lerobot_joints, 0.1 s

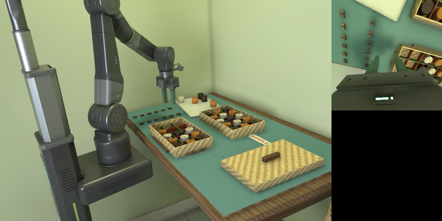R joints -23 16 108 1 55 11, 400 79 127, 0 2 -100, 21 -98 -2, 43. Torso joints 427. Base. Camera -274 -1042 554, 47 81 -34, 84 -53 -10
{"j1.pos": -23.3, "j2.pos": 16.0, "j3.pos": 108.0, "j4.pos": 0.9, "j5.pos": 55.4, "j6.pos": 11.0, "grip.pos": 39, "t1.pos": 426.5, "forward.pos": 0.0, "left.pos": 0.0, "turn_left.pos": 0.0}

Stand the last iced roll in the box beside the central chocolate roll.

{"j1.pos": -26.0, "j2.pos": 20.8, "j3.pos": 101.7, "j4.pos": 0.8, "j5.pos": 56.5, "j6.pos": 4.7, "grip.pos": 39, "t1.pos": 426.5, "forward.pos": 0.0, "left.pos": -0.1, "turn_left.pos": 0.0}
